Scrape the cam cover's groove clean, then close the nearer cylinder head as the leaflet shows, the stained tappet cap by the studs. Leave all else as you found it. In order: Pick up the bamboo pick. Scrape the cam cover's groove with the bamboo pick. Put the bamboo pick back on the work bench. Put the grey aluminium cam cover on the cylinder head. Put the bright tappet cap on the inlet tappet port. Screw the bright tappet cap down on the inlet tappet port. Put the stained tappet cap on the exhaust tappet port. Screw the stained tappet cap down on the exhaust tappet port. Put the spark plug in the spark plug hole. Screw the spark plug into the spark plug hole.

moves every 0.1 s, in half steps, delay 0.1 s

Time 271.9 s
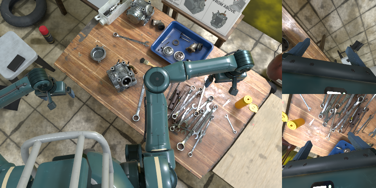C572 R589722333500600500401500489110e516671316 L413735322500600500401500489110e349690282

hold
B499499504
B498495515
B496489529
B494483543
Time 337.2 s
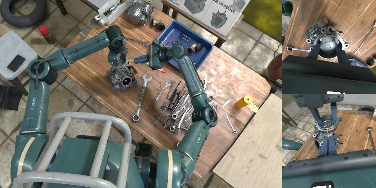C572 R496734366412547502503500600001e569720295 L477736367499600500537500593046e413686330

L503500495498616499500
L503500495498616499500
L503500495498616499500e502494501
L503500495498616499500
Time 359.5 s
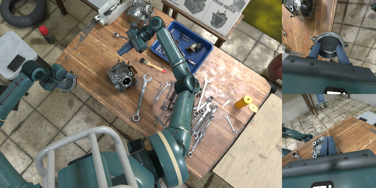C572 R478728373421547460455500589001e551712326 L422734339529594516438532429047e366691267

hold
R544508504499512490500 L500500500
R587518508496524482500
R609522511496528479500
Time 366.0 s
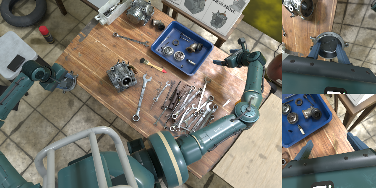C572 R609754385466580549582501557104e598693291 L422734339529594516438532429047e366691267

R391482478494472506500
R391482478496472507500
R391482478498470508500
R390482479498470508500
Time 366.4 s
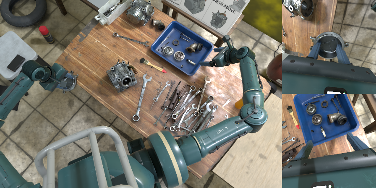C572 R586749380454580538569506572104e599686288 L422734339529594516438531429047e366691267

R388482479498470508500
R389480477498470508500
R391480478499472511500
R391480478499472511500
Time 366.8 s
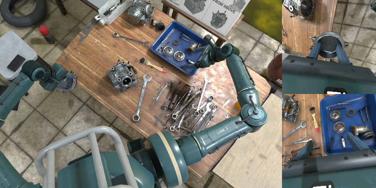C572 R563745375443578525551511585104e599687288 L422734339529594516438531429047e366691267

R393480479500472512500
R393480479500472512500e486532524
R391480478500472512500e481532530
R391480478500472512500
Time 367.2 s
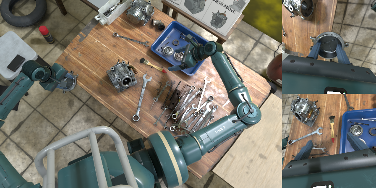C572 R539741371433573512532514594104e597693293 L422734339529594516438531429047e366691267

R394482477501474514500
R394480477501474514500
R391478478501474514500
R393480479503474515500
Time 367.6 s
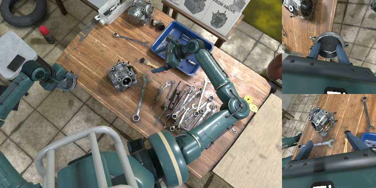C572 R516737366425566498511516598104e591701300 L422734339529594516438531429047e366690267

R394480477503474515500
R394478477503476515500
R393478479504476518500e442530543
R394480477504476518500
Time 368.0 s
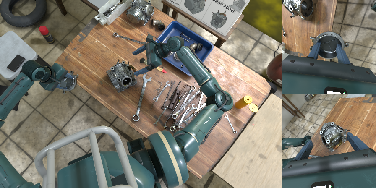C572 R493732361420558484490514599104e580710310 L422734339529594516438531429047e366690267

R395478478504478518500
R395478478504478518500
R395478478503478520500
R394480477503478520500
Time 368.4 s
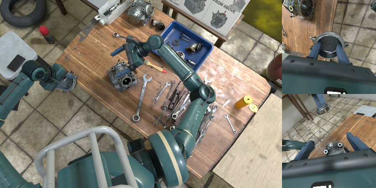C572 R470728357417547471472509596104e565716318 L422734339529594516438531429047e366691267

R395482475504480521500
R397488472505482519500
R400506467502488513500
R410520463e447512505
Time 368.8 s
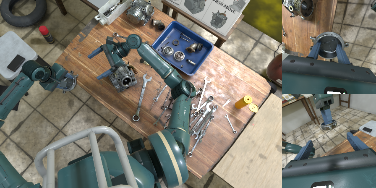C572 R448724351416536459456501590104e547721324 L422734339529594516438531429047e366691267

R447518475e474506501
hold
R500500500
R502500501
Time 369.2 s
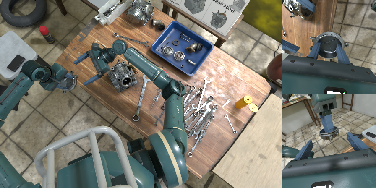C572 R435727346416534457454500589104e539723325 L422734339529594516438531429047e366691267

hold
B500501498
B500501496
B501502494
B501503491
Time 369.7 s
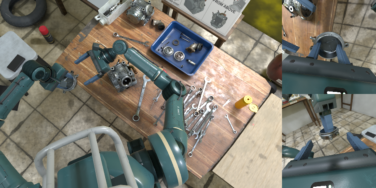C572 R436727347416534458455500589104e539723324 L422734340529594516437532429047e366691268

R500500500 B501504489
B501505487
B501506485
B501506484
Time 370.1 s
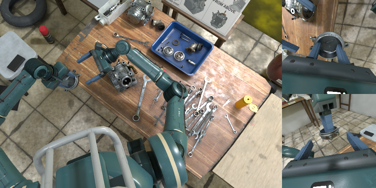C572 R438727348415534460458500591104e541723322 L424734341530594515435531431047e366691271

B501506483
B502506483
B502506483
B501506484
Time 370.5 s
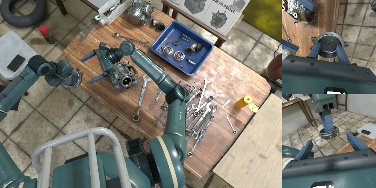C572 R442727349413534465463500593104e543723318 L427734343530594514432531434047e366691276

B501505485
B501505487
B501504489
B501503491
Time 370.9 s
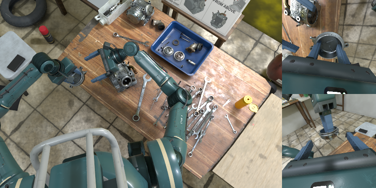C572 R445727351411534469467500594104e545723315 L431734345531594512429531437047e366691281

B500502493
B500502496
hold
B500501498
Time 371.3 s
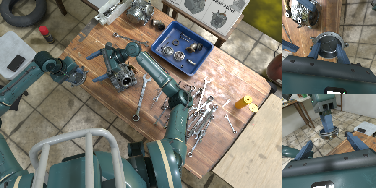C572 R447727351411534471469500595104e546723314 L432734346531594511427531439047e366691283

B500501496
B501502493
B501503491
B501504488
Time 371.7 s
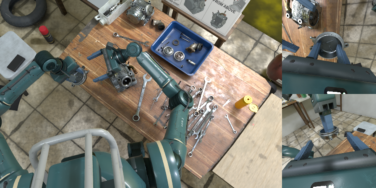C572 R447727351410534472470500595104e546723313 L433734347531594511427532440047e366691284

B501505487
B501506485
B501506484
B501506483
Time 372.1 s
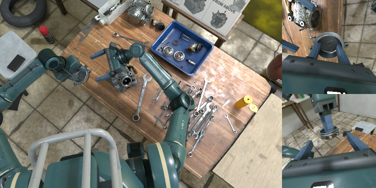C572 R450727352409534475474500596104e548723310 L436734348532594510424531443047e366691288

B502506483
B502506484
B501506485
B501505485
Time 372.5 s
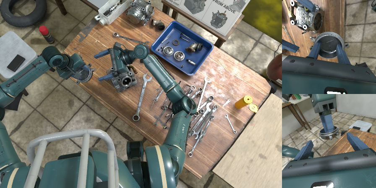C572 R454727353408534480479500598104e549723306 L439734350532594508422531446047e367691294

B501505486
B501504489
B501503491
B500502493
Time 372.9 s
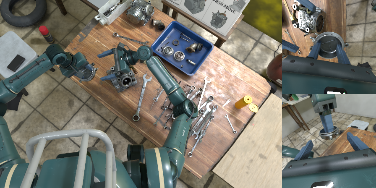C572 R457727354407534484482500598104e550723303 L442734351533594507420531450047e368691298

B500502496
hold
B500501498
B500501496
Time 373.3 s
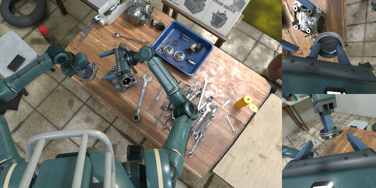C572 R458727354407534485484500599104e551723302 L443734351533594507419532451047e368691299

B501502493
B501504491
B501505488
B501505486
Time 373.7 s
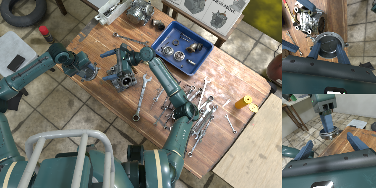C572 R460727354407534486486500599104e551723300 L445734352533594506418531452047e369691301

B501505485
B501506484
B502506483
B502506483
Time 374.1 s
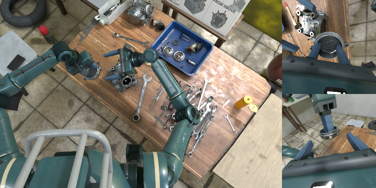C572 R463727354406534491490500600104e552723296 L448734353533594504416531456047e370691305

B501506484
B501506484
B501505485
B501505487
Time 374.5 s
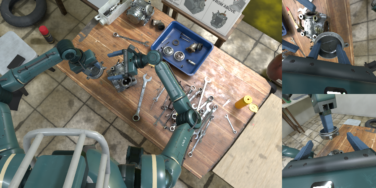C572 R467727355406534495495500600104e553723292 L452734354533594503414532460047e371691311

B501504489
B501503491
B501502494
B500501496
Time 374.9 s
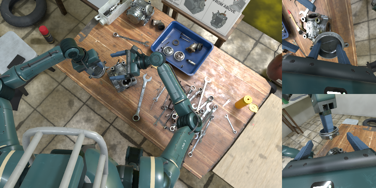C572 R470727355406534499498500600104e554723290 L455734355533594502413532463047e373691314

hold
B500501498
B501502496
B501503493
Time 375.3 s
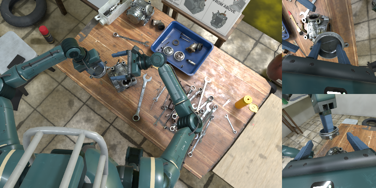C572 R471727355406534499499500600104e554723289 L455734355533594501412531464047e373691315

B501504490
B501504488
B501505486
B501506485
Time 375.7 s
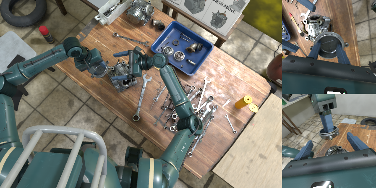C572 R473727355406534502502500600104e554723287 L457734355533594500411532466047e374691318

B501506484
B501506483
B501506483
B501506484
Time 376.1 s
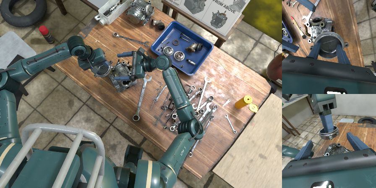C572 R476727355406534506507500600104e554723283 L461734356533594499410531471047e376691322

B501506485
B501505485
B501504487
B501504489
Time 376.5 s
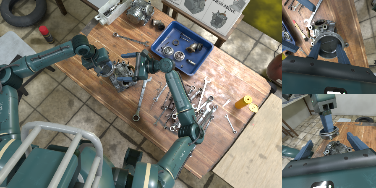C572 R480727354407534511512500599104e555723278 L465734356533594497408532475047e378691326

B501503492
B501502494
B500501497
B500501498
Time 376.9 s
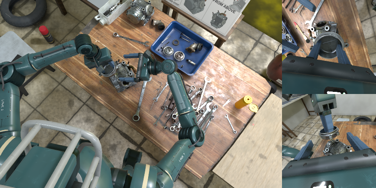C572 R482727354407534513514500599104e555723276 L467734356533594496408531477047e380691329

B500501498
B501502495
B501503492
B501504490
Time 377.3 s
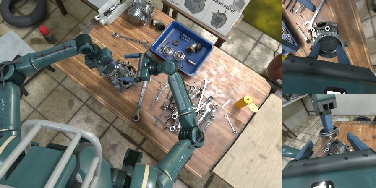C572 R483727354407534514515500599104e555723276 L468734356533594496408531478047e380691330

B501504488
B501505486
B501505485
B501506484
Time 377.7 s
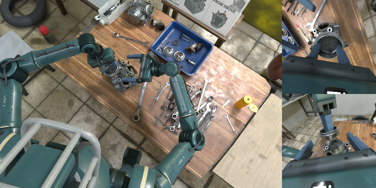C572 R486727353408534517518500598104e555723273 L471734356533594495407531481047e382691333

B501506483
B501506483
B501506484
B502506485
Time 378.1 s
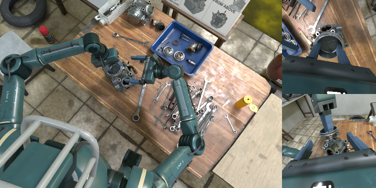C572 R489727352409534522523500597104e554723268 L475734356533594493406531486047e385691337

B502505485
B501505487
B500504489
B500503492
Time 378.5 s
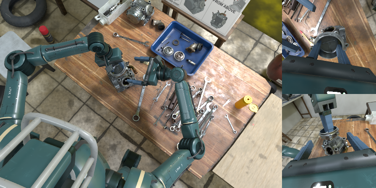C572 R493727352410534526528500596104e554723265 L478734356532594492406531490047e388691341

B501502494
hold
B500501499
B500501498
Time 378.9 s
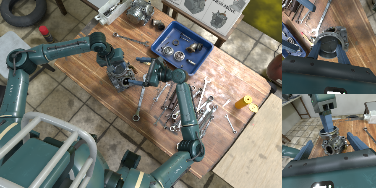C572 R494727351410534528529500596104e554723263 L480734356532594491405531492047e389691342

B500502495
B501503492
B501503490
B501504488
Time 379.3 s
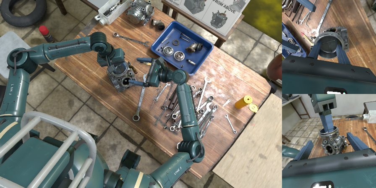C572 R495727351410534529531500595104e553723262 L481734356532594491405532493047e390691343

B501505486
B501506484
B501506483
B501506483
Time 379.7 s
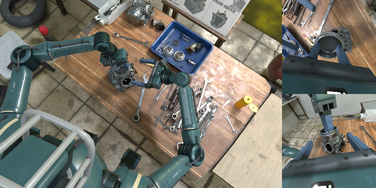C572 R498727350412534532535500594104e553723259 L484734355532594490405532497047e393691347

B502506484
B502506484
B501506484
B501505485
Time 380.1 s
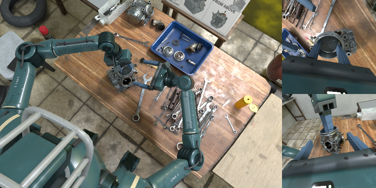C572 R502727349413534537539500592104e552723255 L488734354531594488405531502047e397691351

B501504488
B501504490
B500503492
B500502494
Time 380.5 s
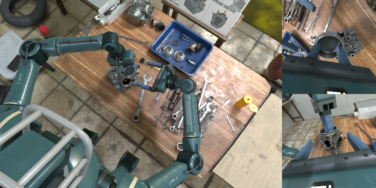C572 R505727347415534540543500590104e551723252 L491734354531594487405531505047e400691353

hold
B500501499
B500501498
B501502495
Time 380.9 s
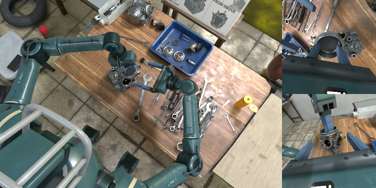C572 R505727347415534541544500590104e551723251 L492734353530594487405531507047e400691354

B501503492
B501504489
B501505487
B501505485
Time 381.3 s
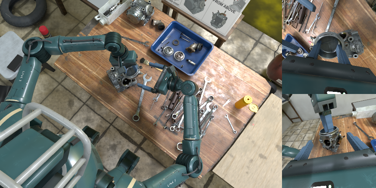C572 R507727346416534543546500589104e550723249 L493734353530594486405532509047e402691356

B501505484
B501506484
B502506484
B502506483
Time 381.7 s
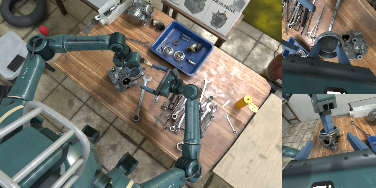C572 R510727344418534547550500587104e549723245 L497734352529594485406531513047e406691359

B501506483
B501506485
B501505486
B501504488
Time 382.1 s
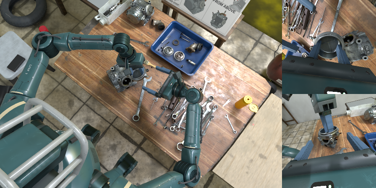C572 R513727342421534551554500584104e547723241 L501734350529594483407531518047e410691362

B501504490
B501503492
B500502495
hold
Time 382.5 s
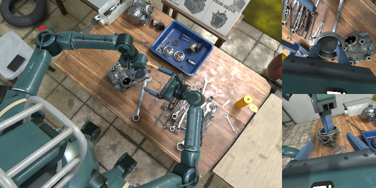C572 R515727341422534553557500582104e546723239 L503734349528594482407532521047e413691364

B500501499
B501501497
B501502494
B500503491
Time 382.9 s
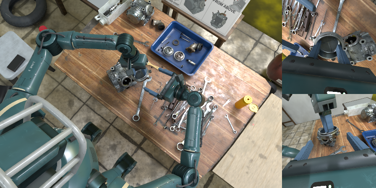C572 R516727341423534554557500582104e546723239 L503734349528594482407532521047e413691364

B500504489
B501505487
B502505485
B502506484
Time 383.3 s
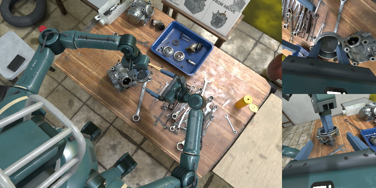C572 R518727339424534556560500580104e545723236 L506734348527594481408532524047e416691366

B501506484
B501506483
B501506483
B501506484
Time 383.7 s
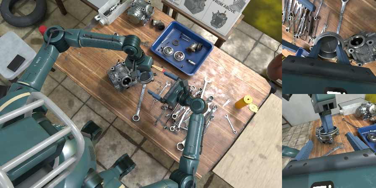C572 R521727337427534560563500577104e543723233 L509734346526594480409532529047e421691368

B501506485
B501505486
B501504488
B501503491
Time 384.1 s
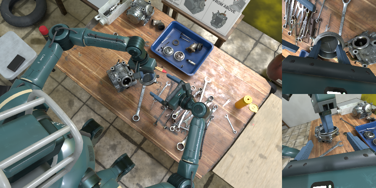C572 R524727334430534563567500574104e540723229 L512734344525594479411531533047e425691371

B501503493
B501502496
B500501498
B500500498
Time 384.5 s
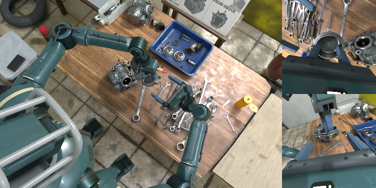C572 R525727333432534565569500573104e540723228 L514734344525594478412531535047e427691372

B500501496
B500502494
B501504491
B501505488
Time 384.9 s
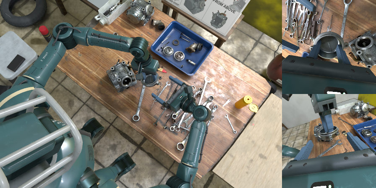C572 R526727332432534565569500572104e539723227 L515734343525594478412531536047e428691372

B501505485
B501506483
B502507481
B502508479
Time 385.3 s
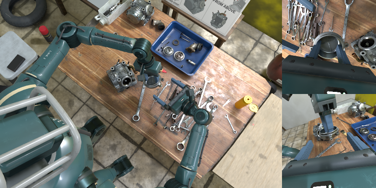C572 R528727330435534568572500569104e537723224 L517734341524594477414531539047e432691374

B502508477
B502509475
B502509474
B502510473
